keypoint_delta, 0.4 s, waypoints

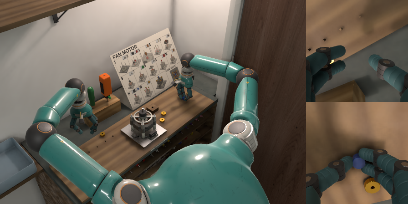R 155 1017 1260, -2 100 3, -52 -4 86, 8, tips 0 -13 145, 12 11 146, -12 13 146. L -300 945 948, 4 100 0, -98 3 -18, 31, tips 0 25 145, 12 -24 147, -12 -24 147. Base. Camera 1046, -1 64 77, 100 1 0

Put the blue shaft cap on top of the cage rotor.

R491479490496499506504500493t500509496i500494498m500493497 L500500500504500501495500500t500500500i500500500m500500500 B500500500
